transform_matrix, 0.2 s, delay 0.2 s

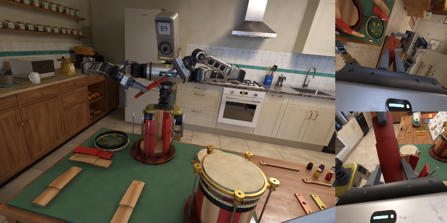R 391 -137 338, 0 91 -42, 100 3 6, 54. L 385 -36 402, 6 -80 -60, -3 -60 80, 12. Base. Camera 1304 -87 572, -93 8 -36, 6 99 8
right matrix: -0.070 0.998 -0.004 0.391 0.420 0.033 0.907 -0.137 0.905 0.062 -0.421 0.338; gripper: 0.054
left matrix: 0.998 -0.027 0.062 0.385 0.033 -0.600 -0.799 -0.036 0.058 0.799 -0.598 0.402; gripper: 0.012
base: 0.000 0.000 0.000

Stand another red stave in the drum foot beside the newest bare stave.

right matrix: -0.070 0.998 -0.004 0.391 0.420 0.033 0.907 -0.137 0.905 0.062 -0.422 0.338; gripper: 0.075
left matrix: 0.998 -0.027 0.062 0.385 0.033 -0.602 -0.798 -0.036 0.058 0.798 -0.600 0.402; gripper: 0.001
